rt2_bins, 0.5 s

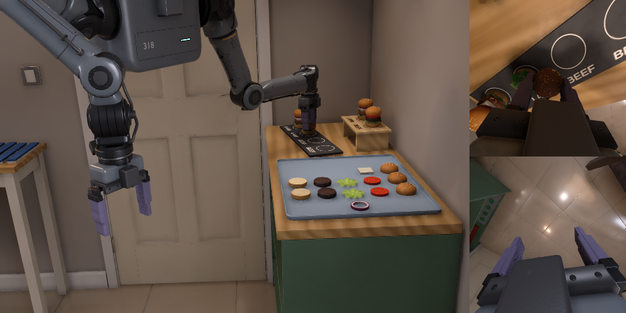R 352 -401 1045, 0 0 -100, 0 -100 0, 94. L 79 728 924, 0 0 -100, 9 -100 0, 50. Base. Camera 1095 -907 1460, -62 71 -33, 76 64 -6

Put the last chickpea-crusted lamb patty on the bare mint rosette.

0 128 128 128 128 128 128 0 107 158 116 127 128 133 124 128 128 128
